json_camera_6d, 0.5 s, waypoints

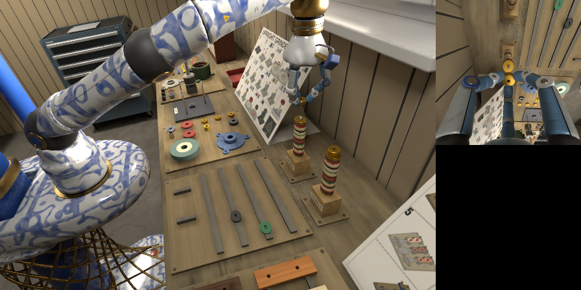R 199 -113 606, 13 78 62, -96 -5 26, 20, tips 0 -17 146, 15 9 146, -16 9 146. Base. Camera 532, -14 -78 -61
{"arm": {"position": [0.199, -0.113, 0.606], "rotation": [-0.234, 0.629, -0.741, -0.964, -0.048, 0.263], "gripper": 0.020, "thumb": [0.000, -0.017, 0.146], "index": [0.015, 0.009, 0.146], "middle": [-0.016, 0.009, 0.146]}, "base": [0.000, 0.000, 0.000]}

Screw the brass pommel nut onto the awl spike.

{"arm": {"position": [0.200, -0.114, 0.606], "rotation": [-0.236, 0.628, -0.742, -0.963, -0.045, 0.267], "gripper": 0.004, "thumb": [0.000, -0.011, 0.143], "index": [0.007, 0.004, 0.142], "middle": [-0.008, 0.005, 0.142]}, "base": [0.000, 0.000, 0.000]}
